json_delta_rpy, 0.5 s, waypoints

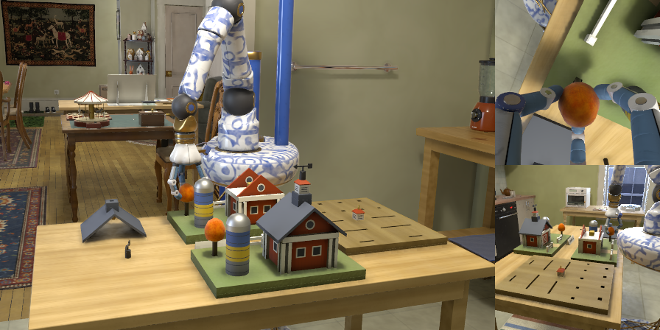R 359 -135 72, 1 2 -100, 92 38 1, 42, tips 0 -28 145, 26 16 146, -25 15 146. Base. Camera 1902 88 488, -98 -3 -21, -3 100 2

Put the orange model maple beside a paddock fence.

{"arm": {"position": {"x": 0.0, "y": -0.1, "z": -5.7}, "grip": 0.19, "thumb": {"thumb_x": 0.0, "thumb_y": 31.1, "thumb_z": -17.1}, "index": {"index_x": -38.9, "index_y": -24.0, "index_z": -28.2}, "middle": {"middle_x": 40.1, "middle_y": -24.0, "middle_z": -29.2}}}
